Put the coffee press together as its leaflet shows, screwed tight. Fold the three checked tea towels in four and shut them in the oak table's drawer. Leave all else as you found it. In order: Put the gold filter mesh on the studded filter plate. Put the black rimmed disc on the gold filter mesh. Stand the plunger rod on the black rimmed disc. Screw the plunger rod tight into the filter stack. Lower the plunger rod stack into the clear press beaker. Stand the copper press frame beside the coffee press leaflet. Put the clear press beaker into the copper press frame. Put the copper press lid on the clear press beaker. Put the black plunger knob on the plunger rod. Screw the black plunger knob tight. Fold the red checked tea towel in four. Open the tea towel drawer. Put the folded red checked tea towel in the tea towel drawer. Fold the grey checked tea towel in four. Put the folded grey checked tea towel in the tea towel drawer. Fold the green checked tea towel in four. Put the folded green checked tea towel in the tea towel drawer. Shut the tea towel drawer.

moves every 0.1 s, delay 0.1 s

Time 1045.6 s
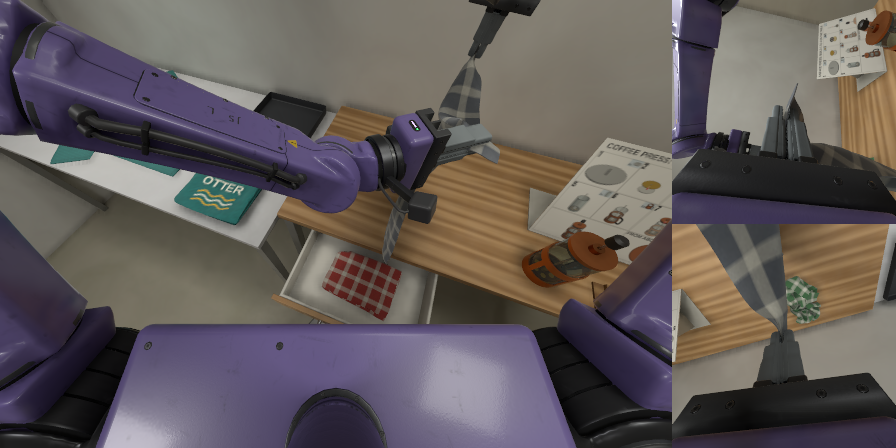C562 R568559374509597522412497547003e588522283 L551556312595500530500600500006e429511278 E500562

hold
R500501500
hold
hold
L500501500
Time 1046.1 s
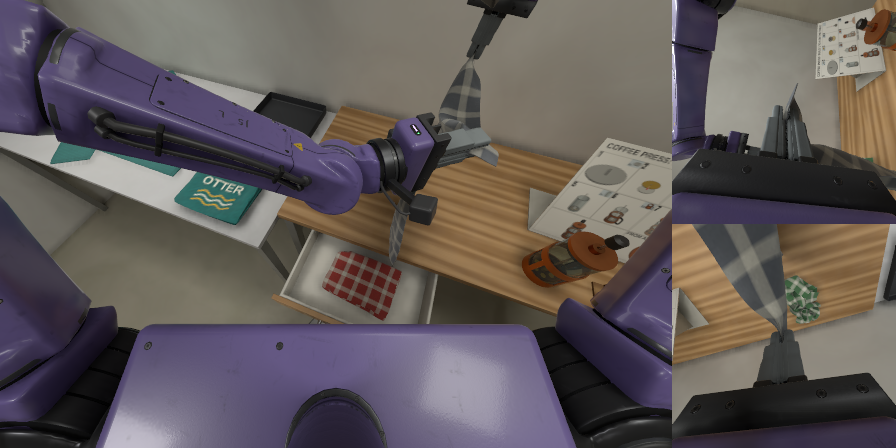C562 R569559375509597522412497547003e588523284 L551557312595501530499600500006e430512279 E500562

hold
hold
hold
hold
hold
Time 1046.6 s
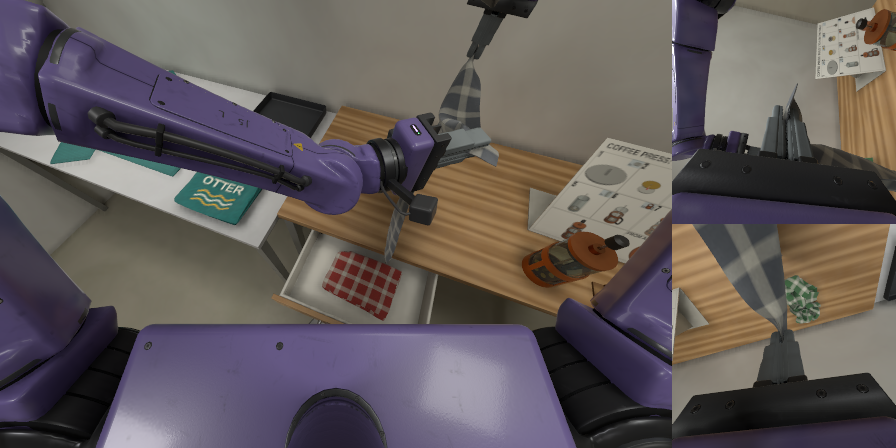C562 R569559375509597523412497547003e588523284 L551558312595501530499600500006e430512279 E500562

hold
hold
hold
hold
hold
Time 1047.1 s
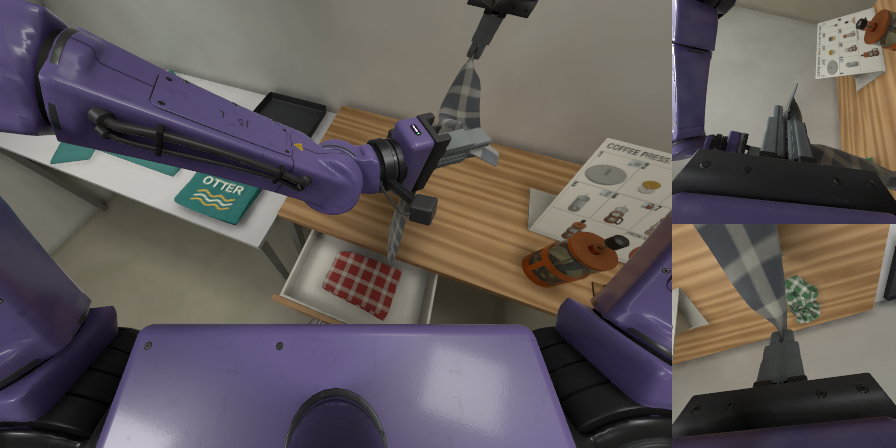C562 R569559375509597523412497547003e588523284 L551558312595501530499600500006e430512279 E500562

hold
hold
hold
hold
hold
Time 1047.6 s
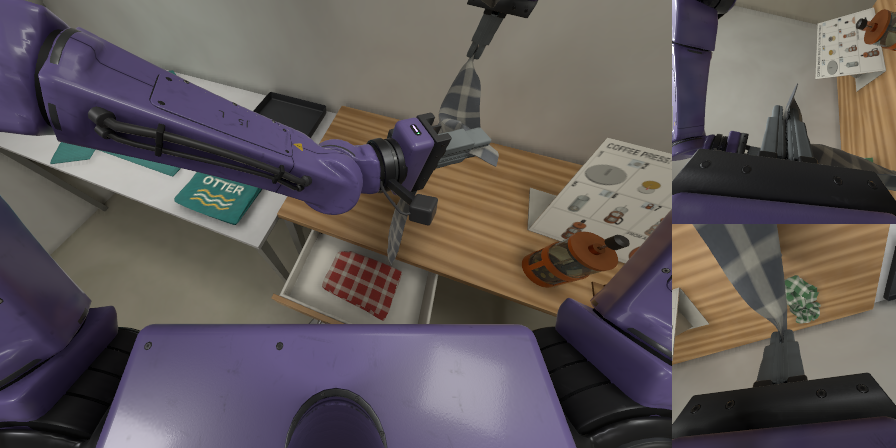C562 R569559375509597523412497547003e588523284 L551558312595501530499600500006e430512279 E500562

hold
hold
hold
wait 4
R500503500 L500503500
R499506501499499500500 L499506501
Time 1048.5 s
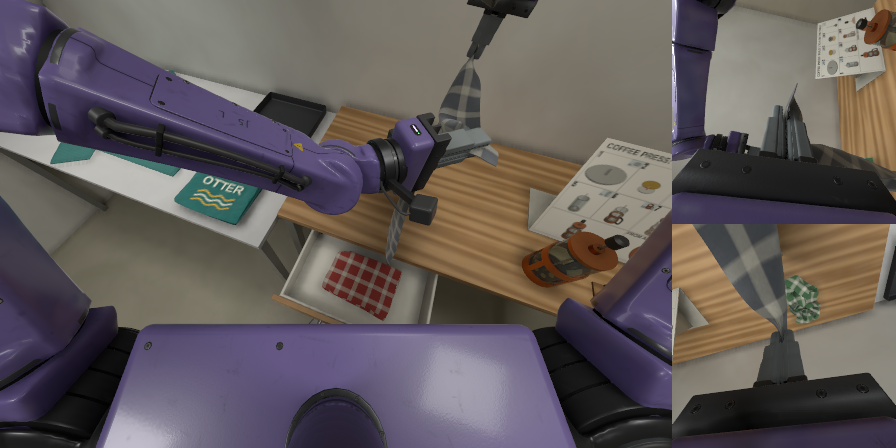C562 R569559375509597523412497547003e588523284 L551557312595501530499600500006e430512279 E500562

R498511502498499500500 L498511502
R497515504498498500500 L497516504
R495519505497498500500 L495520505501500499500
R493521506498497500500 L493522506
R491522506498498500500 L491523506
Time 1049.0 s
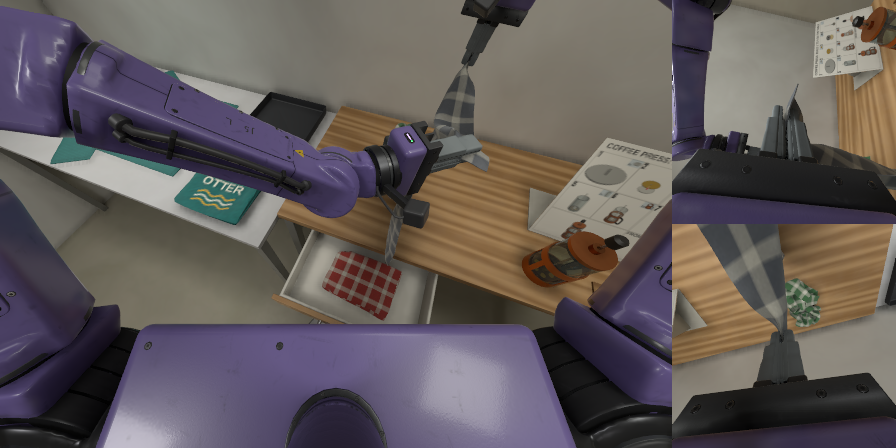C562 R568564376509598520411498546003e588524286 L550562313595500530500600500006e431514282 E500562

R489522506 L489522506500500500500
R486521505 L486521506
R484519506 L484519506
R483517506 L483517507
R482515507 L483515507
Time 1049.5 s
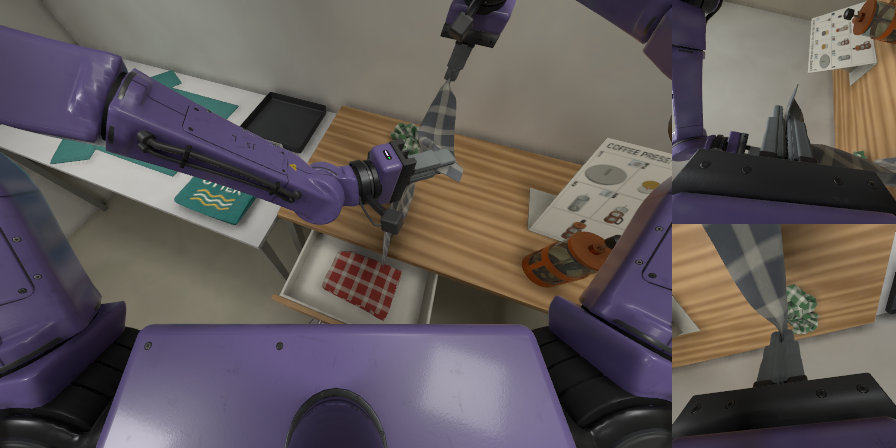C562 R563573379508598519410499544003e586527290 L546571316595499530500600501006e429519287 E500562

R481513508 L482513507
R481511508 L481511508e485507502
R481509508 L480510508
R482507507 L482508507
R485505505 L486505505
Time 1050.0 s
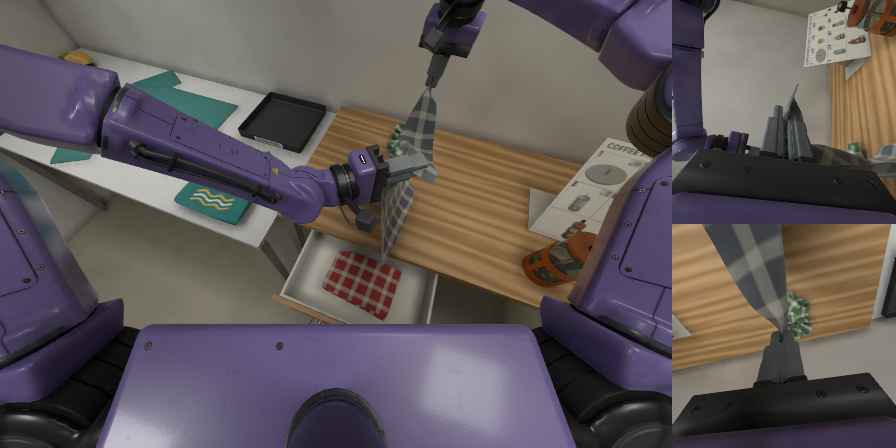C562 R555578382508598519410499544003e581530294 L538576319595499530500600501006e422522289 E500562

R490503504 L490503504
R495502502
hold
L500501500
hold
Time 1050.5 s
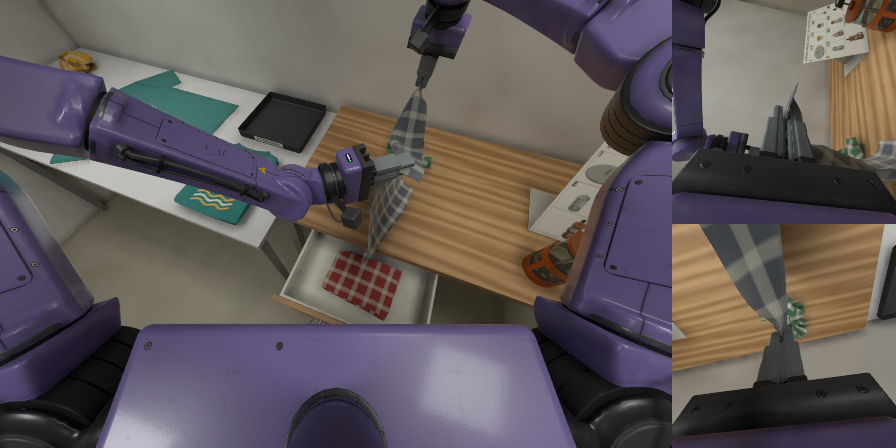C562 R551579384508598519410499544003e578531296 L534577321595500530500600500006e419524289 E500562

hold
hold
hold
hold
hold
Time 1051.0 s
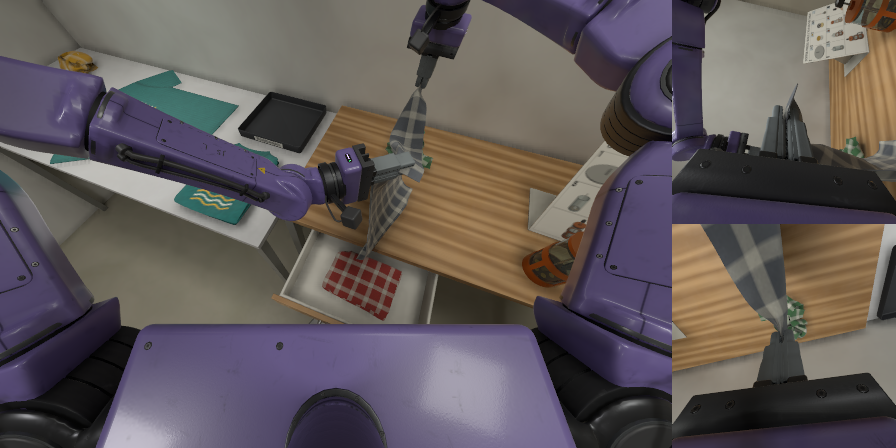C562 R551579384508598519410499544003e578531296 L533577321595500530500600501006e418524289 E500562

hold
hold
hold
hold
hold
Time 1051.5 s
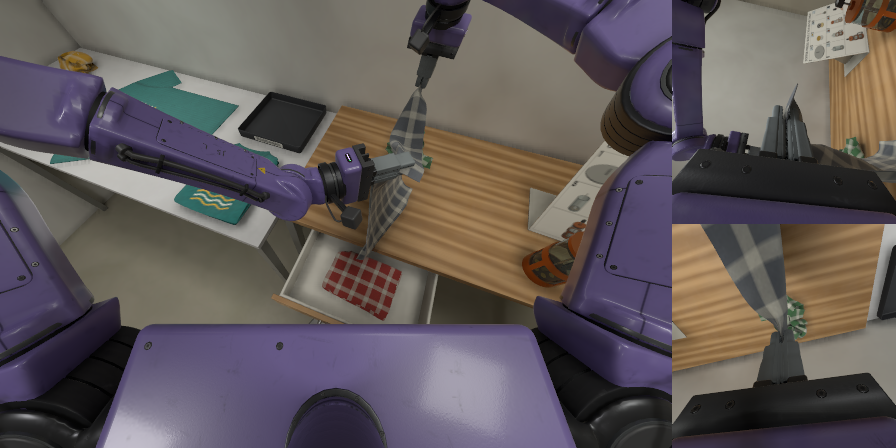C562 R551579384508598519410499544003e578531296 L533577321595500530500600501006e418524289 E500562

hold
hold
R502500499 L502500499
R505499498 L506499498
R511498496 L512498495
R517497494 L518497493
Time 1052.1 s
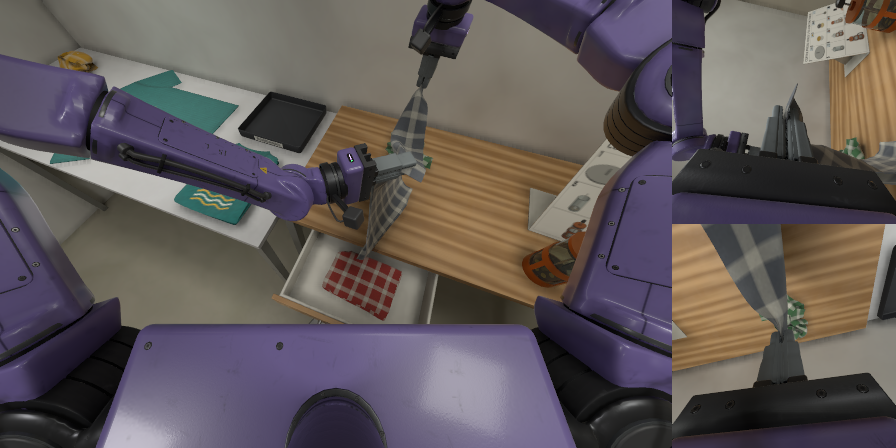C562 R552579384508598519410499544003e578531296 L535577321595499530500600500006e419524289 E500562

R524496492 L523496492
R528496491 L527496491
R530497490e521493486 L530497490499500500500
R531498490e521494485 L531498489
R532500489500500500500 L532500489
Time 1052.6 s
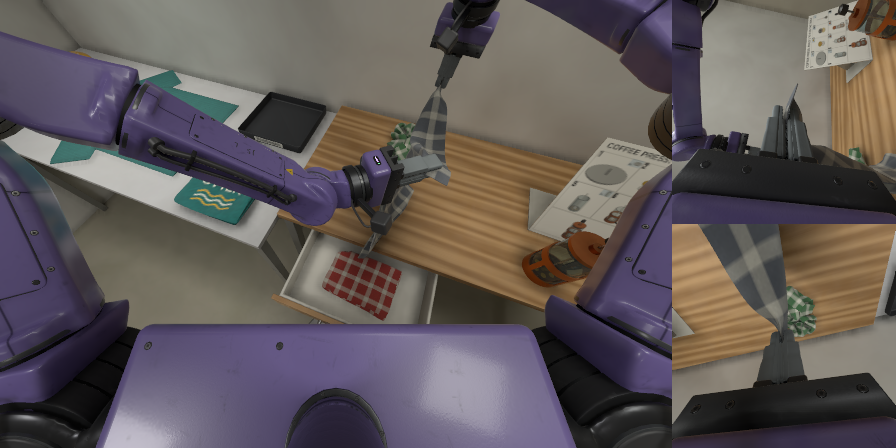C562 R562577380508598519410499544003e585529292 L545575317595500530500600500006e428521290 E500562

R532502489 L532502489
R533504490 L532504490
R533505490 L532505490
R532505490500501500500 L532505490
R531505489500502500500 L532506489e534501496
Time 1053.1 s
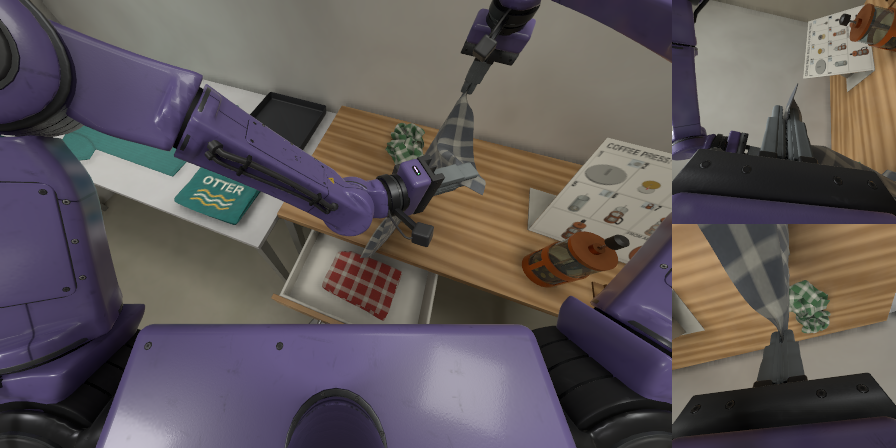C562 R576578376508598519410498544003e595529286 L559576313595500530500600500006e442521290 E500562

R531506489500504501500 L531506488
R531505489500505501500 L531506488
R531506488500507501500 L530506488
R530506489500507501500 L529506489
R526506490501507501500 L525506490e521510501
